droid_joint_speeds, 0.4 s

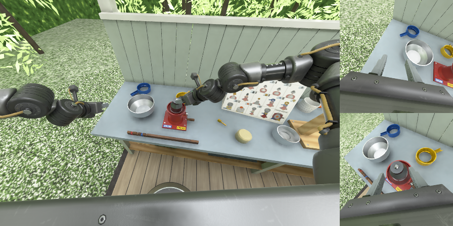R joints 100 34 -111 119 -37 -30 -55, 573 -92 1010, 55 45 -70, 63 -78 0, 66. L joints 101 62 -114 132 -47 -49 -38, 545 341 1009, 77 -2 -64, -3 -100 0, 50. Torso joints 759. Base. Camera 126 -3 1448, 62 -3 -78, -4 -100 0

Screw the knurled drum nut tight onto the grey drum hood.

[0.00, 0.01, 0.00, 0.00, 0.01, 0.00, -0.01, 0.40, 0.01, -0.01, 0.00, 0.00, -0.02, 0.00, 0.02, 0.54, 0.000, 0.000, 0.000, -0.109]
